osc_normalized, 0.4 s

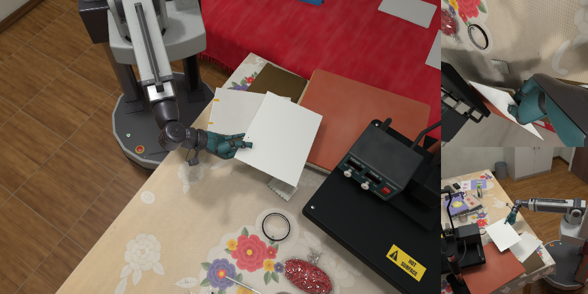R 595 260 148, 10 97 22, 5 22 -98, 0, tips 16 44 121, 21 54 121, 8 54 122, -13 53 118, -28 53 107. Camera 1015 82 1014, -44 10 -89, 20 98 0

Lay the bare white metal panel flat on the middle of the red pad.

[-0.066, 0.559, -0.027, -0.034, 0.032, 0.051, 0.99, -0.002, -0.005, 0.006, 0.000, 0.000, 0.000, 0.001, 0.004, 0.000, 0.000, 0.000, 0.000, 0.000, 0.000, 0.000]
